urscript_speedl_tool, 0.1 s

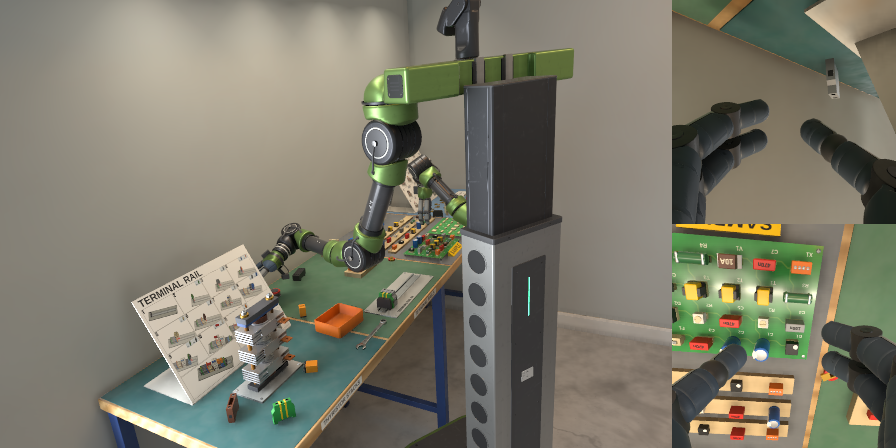R 303 620 1890, 0 100 -1, -36 -1 -93, 52, tips 0 -35 146, 12 34 147, -12 34 147. L -372 675 1528, -81 54 -25, 22 -11 -97, 22, tips 0 20 145, 12 -19 147, -12 -19 146. Base. Camera 779, -3 31 95, 99 10 0

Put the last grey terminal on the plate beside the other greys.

speedl(in_tool([0.000, 0.000, 0.000, 0.00, 0.00, 0.00]), a=5) # right
rq_move(150) # right
set_thumb([0.000, 0.000, 0.000]) # right
set_index([0.000, 0.000, 0.000]) # right
set_middle([0.000, 0.000, 0.000]) # right
speedl(in_tool([-0.013, 0.005, 0.008, 0.00, 0.00, 0.00]), a=5) # left
rq_move(211) # left
set_thumb([0.000, 0.000, 0.000]) # left
set_index([0.000, 0.000, 0.000]) # left
set_middle([0.000, 0.000, 0.000]) # left
set_base([0.000, 0.000, 0.00])
